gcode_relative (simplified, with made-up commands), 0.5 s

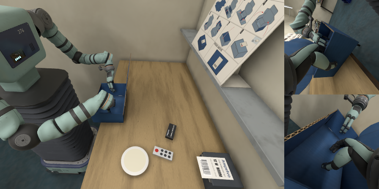R 444 -45 815, 1 0 -100, 5 100 0, 48, tips 13 8 104, 18 69 105, 3 69 105. L 436 118 841, 34 -7 -94, -4 100 -9, 26, tips 13 -33 103, 18 -71 106, 4 -70 105. Base. Camera 618 -539 1405, 1 73 -68, 100 2 3

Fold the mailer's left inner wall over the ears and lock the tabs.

T1 G91 G1 X0.0 Y0.3 Z0.0 A0.0 B0.0 C0.0 S53.4
T1 M100 (index) -0.9 1.1 -0.2
T1 M100 (middle) -0.1 1.1 -0.2
T2 G91 G1 X0.8 Y-0.5 Z2.1 A0.0 B0.0 C0.0 S3.1
T2 M100 (thumb) 1.1 -11.9 -6.9
T2 M100 (index) 0.2 7.7 -2.3
T2 M100 (middle) 0.0 6.9 -1.3
